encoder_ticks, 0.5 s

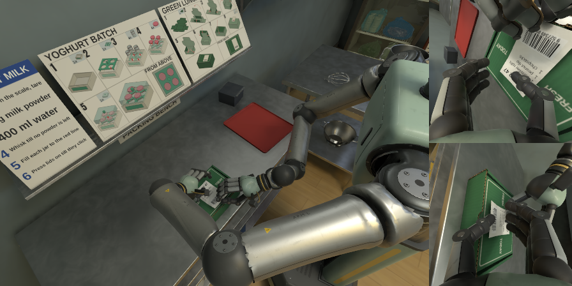R joints 43 5 -100 103 43 -60 51, 468 226 119, 74 51 -44, 52 -1 85, 18, tips 0 -19 145, 23 17 146, 0 17 147, -23 17 147. L joints 86 49 -110 76 -45 47 49, 565 203 112, -12 -74 -66, -23 67 -71, 39, tips 0 29 145, 23 -28 146, 0 -28 146, -23 -28 147. Torso joints 762. Base. Camera 283 579 886, 33 -57 -76, -88 -47 -4
2532,2110,915,3215,2542,1362,2624,18,0,-19,145,23,17,146,0,17,147,-23,17,147,3027,2601,795,2917,1533,2587,2603,39,0,29,145,23,-28,146,0,-28,146,-23,-28,147,762,0,0,2048

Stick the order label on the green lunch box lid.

2530,2109,919,3211,2536,1364,2627,18,0,-18,144,23,16,146,0,17,147,-23,17,147,3023,2599,794,2914,1536,2587,2601,48,0,38,146,23,-28,146,0,-28,146,-23,-28,147,761,0,0,2048
